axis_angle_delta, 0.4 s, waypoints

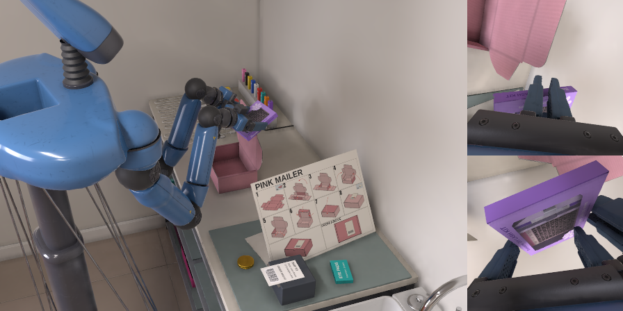R 617 26 363, 91 18 -38, -9 97 25, 88. L 623 118 350, 80 -2 -60, 60 -2 80, 13. Base. Camera -304 -1286 1238, 45 71 -54, 84 -55 -2

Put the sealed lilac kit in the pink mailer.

right position: -0.7 1.6 -0.4; rotation: 0.81 0.08 -0.58 0.9; gripper: 8.6
left position: -0.5 0.8 -0.5; rotation: -0.20 -0.24 -0.95 1.6
base: 0.0 0.0 0.0
